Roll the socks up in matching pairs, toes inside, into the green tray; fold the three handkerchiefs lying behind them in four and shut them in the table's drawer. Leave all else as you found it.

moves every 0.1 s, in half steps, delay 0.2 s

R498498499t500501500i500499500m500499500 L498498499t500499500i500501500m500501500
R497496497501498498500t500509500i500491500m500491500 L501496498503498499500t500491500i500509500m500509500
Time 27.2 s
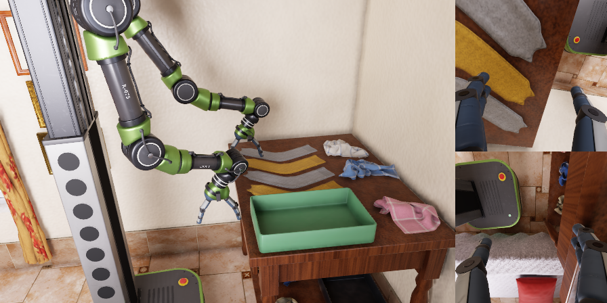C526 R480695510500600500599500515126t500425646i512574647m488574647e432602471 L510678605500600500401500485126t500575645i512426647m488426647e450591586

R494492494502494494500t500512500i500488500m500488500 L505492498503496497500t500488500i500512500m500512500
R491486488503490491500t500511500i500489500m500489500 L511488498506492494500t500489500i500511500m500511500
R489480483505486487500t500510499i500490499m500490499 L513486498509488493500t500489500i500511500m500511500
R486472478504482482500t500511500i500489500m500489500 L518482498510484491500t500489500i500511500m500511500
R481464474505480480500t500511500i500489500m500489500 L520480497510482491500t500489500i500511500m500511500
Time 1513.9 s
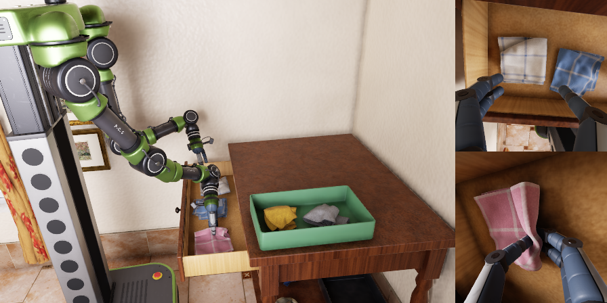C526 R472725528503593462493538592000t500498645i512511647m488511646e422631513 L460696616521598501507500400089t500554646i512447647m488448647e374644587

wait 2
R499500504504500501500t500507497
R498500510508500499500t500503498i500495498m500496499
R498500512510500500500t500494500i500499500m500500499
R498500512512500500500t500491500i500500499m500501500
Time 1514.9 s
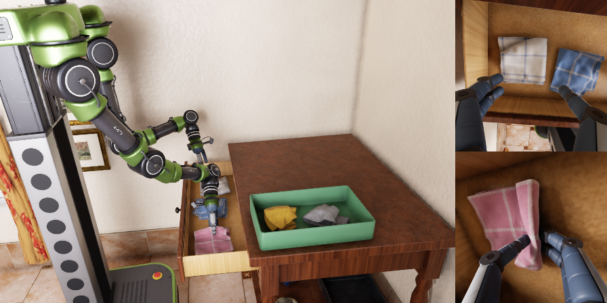C526 R473725531503595468493532594006t500489645i512511646m488512646e421632511 L460696616521598501507500400089t500554646i512447647m488448647e374644587

R498500510512500500500t500493500i500507500m500507500
R498500510512500500500t500497500i500503500m500503500
R498500510512500500500t500495500i500506500m500506500
R497498510512500502500i500504500m500504500
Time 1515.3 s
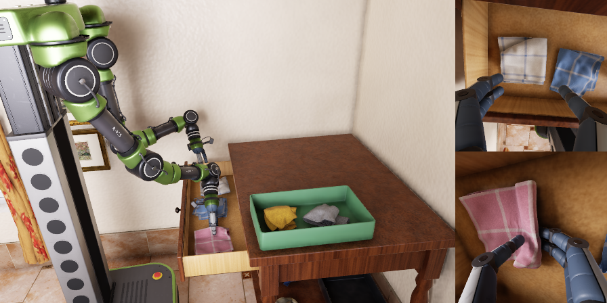C526 R473726533502596474493526596021t500480646i512518646m488518647e419634509 L460696616521598501507500400089t500554646i512447647m488448647e374644587

R498498510512500502500t500494500i500506500m500507500
R498498510512500502500t500497500i500503500m500503500
R498498510512500500500t500494500i500506500m500506500
R497498510512500500500t500497500i500504500m500503500
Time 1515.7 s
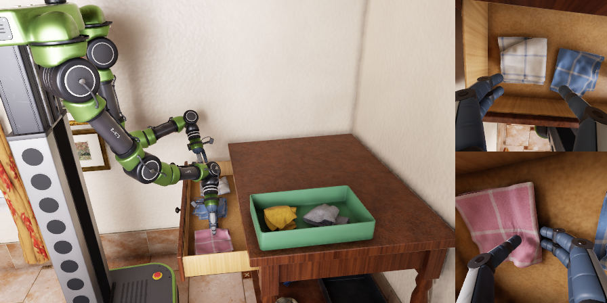C526 R472726535501598480493520598032t500475646i512524646m488524647e418635507 L460696616521598501507500400089t500554646i512447647m488448647e374644587

R497498510512500500500t500494500i500506500m500506500
R498496510512500500500t500497500i500503500m500503500
R498496510512500500500t500494500i500506500m500506500
R498498510512500502500t500497500i500503500m500503500
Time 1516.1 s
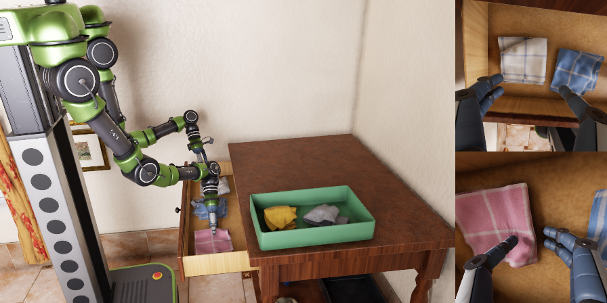C526 R472726536501599486493514599042t500470646i512529647m488529647e416636505 L460696616521598501507500400089t500554646i512447647m488448647e374644587

R498498510t500494500i500507500m500507500
R498498510i500505500m500505500
R499498508
hold
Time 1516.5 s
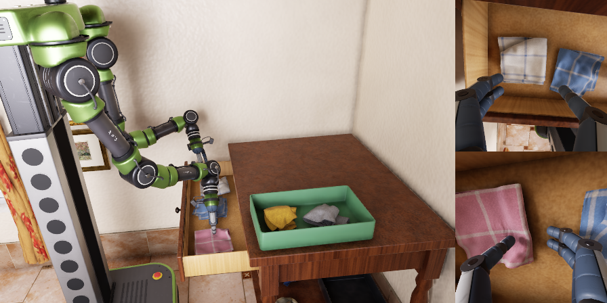C526 R472726538500600492493508599053t500465646i512534647m488534647e415637503 L460696616521598501507500400089t500554646i512447647m488448647e374644587

hold
hold
hold
R497494504502500498500
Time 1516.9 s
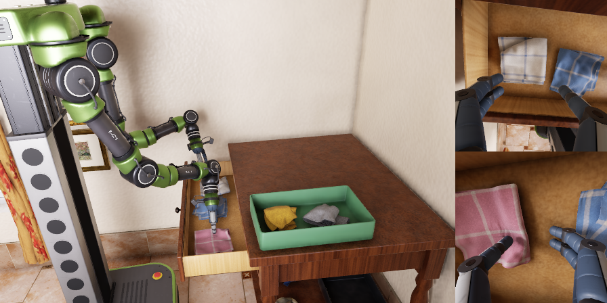C526 R472725540500600493493507599059t500461646i512538646m488538647e416637504 L460696616521598501507500400089t500554646i512447647m488448647e374644587

R499490508t500496500i500504500m500504500
R498482510504500499500t500494500i500505500m500505500
R498476510504500501500t500495500
R497468506506500501500
R500462500
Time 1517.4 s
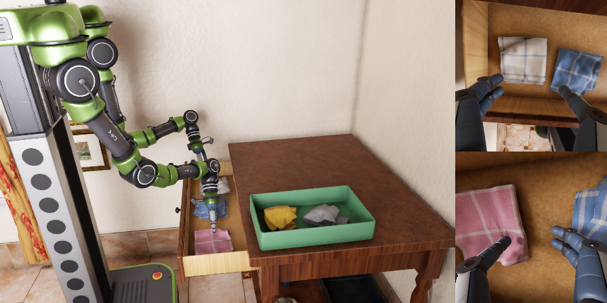C526 R472724541501600494493506600067t500457646i512541647m488541647e415637504 L460696616521598501507500400089t500554646i512447647m488448647e374644587

R499456494506500501500
R500454490506500501500
R500452488506500501500
R500454486506500499500t500496500i500505500m500505500
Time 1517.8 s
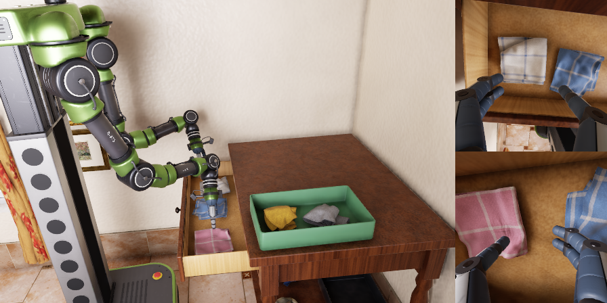C526 R472718541500600497493503600069t500456646i512542646m488542647e413638501 L460696616521598501507500400089t500554646i512447647m488448647e374644587

R498458484t500495500i500506500m500506500
R501460482504500499500i500505500
R499464478504500501500
R502464476
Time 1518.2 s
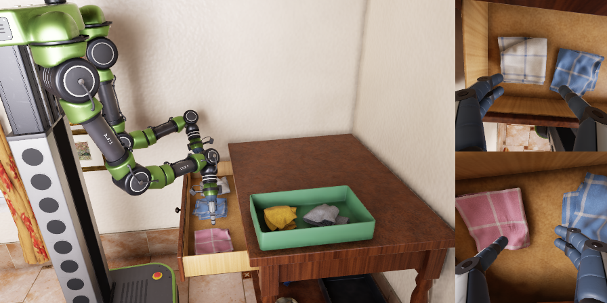C526 R472711539501600500493500600077t500452646i512547647m488546647e410640498 L460696616521598501507500400089t500554646i512447647m488448647e374644587

R500466474504500501500
R501468470
R501470466504500501500
R502470462
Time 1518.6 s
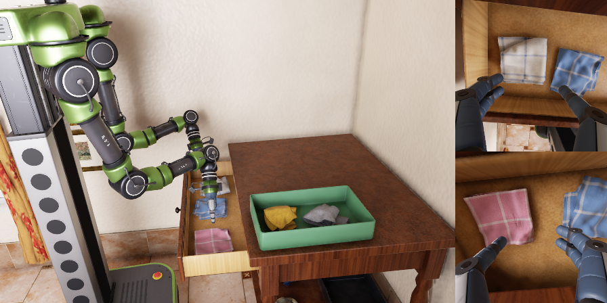C526 R472706536500600502493498600079t500451646i512548647m488548647e408641494 L460696616521598501507500400089t500554646i512447647m488448647e374644587

R500472458504500501500
R500474458
R500478458
R502480460502500500500
